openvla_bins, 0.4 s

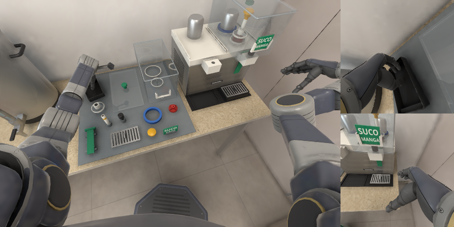R 490 -136 601, -50 45 74, 5 -84 54, 96, tips 15 -12 123, 21 106 124, 4 106 125, -13 107 122, -28 104 102. L -446 -160 830, -25 65 72, 54 71 -45, 26, tips 15 -26 125, 24 -67 125, 6 -67 126, -10 -40 66, -21 -39 59. Base. Head 6 57. Camera 640, 0 -54 -84

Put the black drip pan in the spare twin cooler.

128 128 128 128 128 128 255 128 128 128 128 128 128 128 128 128 128 128 128 128 128 128 150 142 95 128 128 128 71 128 128 128 128 128 128 128 128 128 128 128 128 128 128 128 128 128 128 128 128
